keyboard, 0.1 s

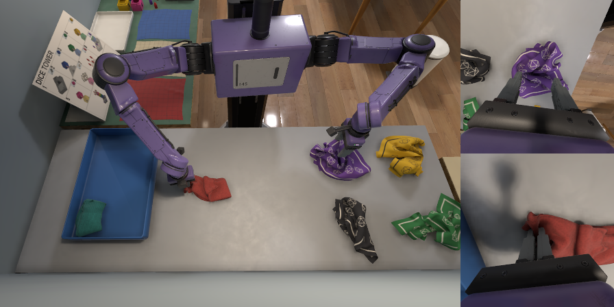R -195 961 308, 0 100 0, 98 0 22, 9. L 407 825 408, 0 100 0, 5 0 100, 61. Base. Camera 1757, -1 91 42, 100 1 0

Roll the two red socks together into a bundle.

R> d1 x1
